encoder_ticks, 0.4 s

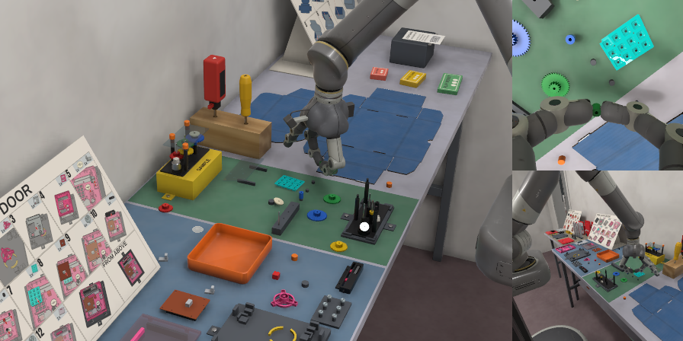R joints 28 35 13 107 -26 42 23, 582 -168 58, 5 -4 -100, 77 -63 7, 6, tips 0 -17 157, 30 113 166, 0 12 159, -30 113 166. Torso joints 732. Base. Camera -36 1360 1002, 39 -77 -50, -89 -46 1
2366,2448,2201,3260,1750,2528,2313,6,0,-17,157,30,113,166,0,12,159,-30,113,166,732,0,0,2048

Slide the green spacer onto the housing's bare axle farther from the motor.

2458,2301,2308,3464,1759,2479,2059,0,0,-15,156,30,102,174,0,8,158,-30,101,173,732,0,0,2048
